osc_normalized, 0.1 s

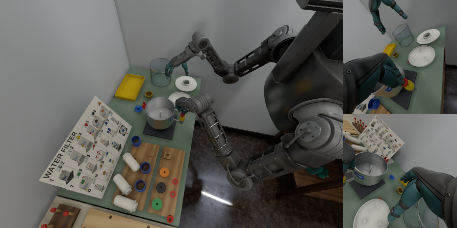R 508 -172 1033, 0 0 -100, 94 35 0, 96, tips 15 -12 123, 21 106 124, 4 106 125, -13 107 122. L 439 17 947, 1 1 -100, -69 72 0, 0, tips 15 -40 125, 17 -52 126, 7 -43 74, -10 -40 66. Base. Camera 434 517 1638, 8 -56 -82, -98 -19 3

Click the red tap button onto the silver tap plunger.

[0.000, 0.000, 0.000, 0.000, 0.000, 0.000, -1.00, 0.000, 0.000, 0.000, 0.000, 0.000, 0.000, 0.000, 0.000, 0.000, 0.000, 0.000, 0.000, 0.002, 0.002, -0.003, 0.000, 0.000, 0.000, 1.00, 0.000, 0.000, 0.000, 0.000, 0.000, 0.000, 0.000, 0.000, 0.000, 0.000, 0.000, -0.006, 0.000, 0.000, 0.000]
